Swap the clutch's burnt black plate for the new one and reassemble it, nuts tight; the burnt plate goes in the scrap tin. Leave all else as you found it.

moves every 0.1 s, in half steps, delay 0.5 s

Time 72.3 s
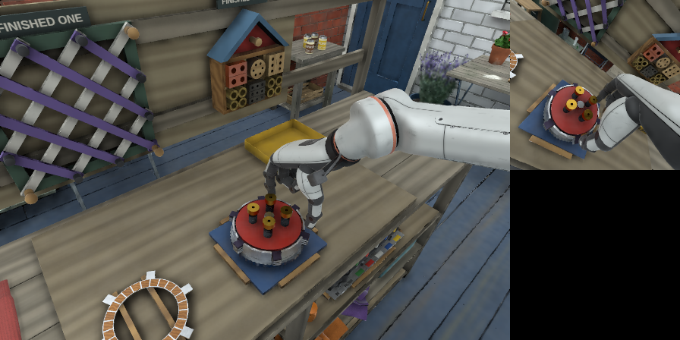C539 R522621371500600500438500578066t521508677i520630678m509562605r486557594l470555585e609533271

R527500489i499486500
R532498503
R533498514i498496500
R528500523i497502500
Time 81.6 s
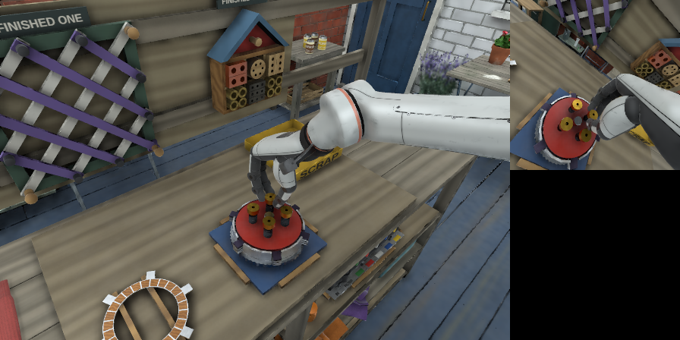C539 R513621379501600500430501571015t521549676i533587678m508585677r485560580l469560572e602532280

R499494504499450502500
R499494504499458502500
R499494504499470502500
R500494503499482502500
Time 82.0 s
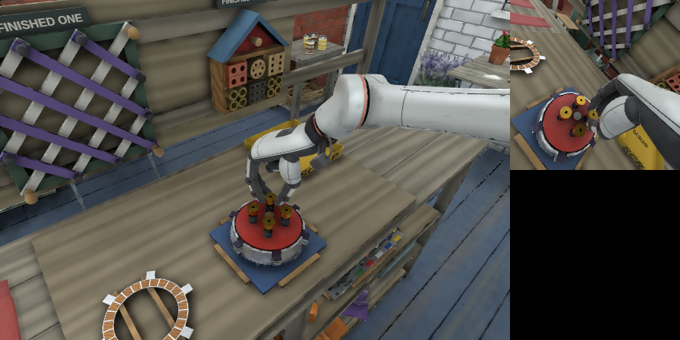C539 R513621379501600500409501542015t521549676i533586678m508585677r485560580l469559572e599533285

R500494503499492502500
R500494503
hold
hold
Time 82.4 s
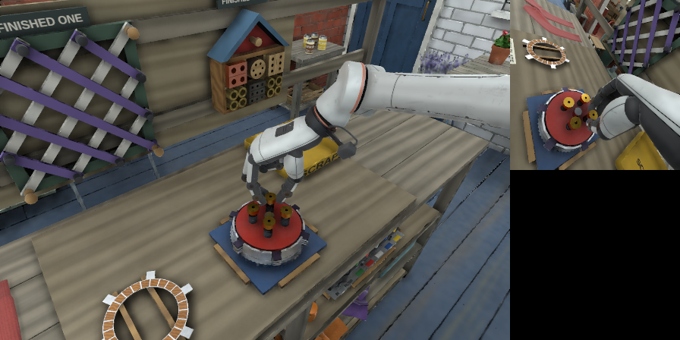C539 R513621379500600500401500514015t521548676i533586678m508584677r485560580l469559572e596534291

R500486503
R502478504
R506468505
R514468509500504500500
R529472519500510500500
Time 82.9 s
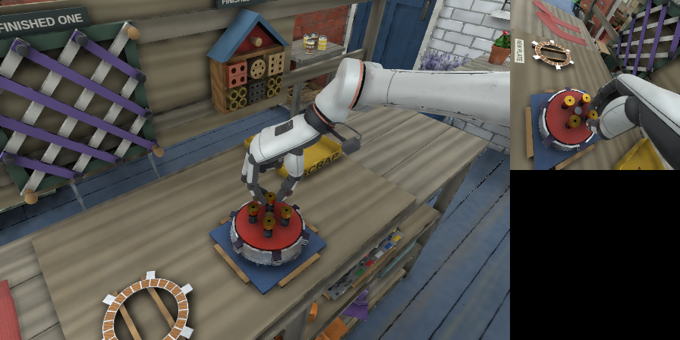C539 R513621379500600500400500508015t521549676i533586678m508584677r485560580l469559572e595534294

R545482530500518500500
R562494541500526500500
R570502548500532500500
R574508551501536498500
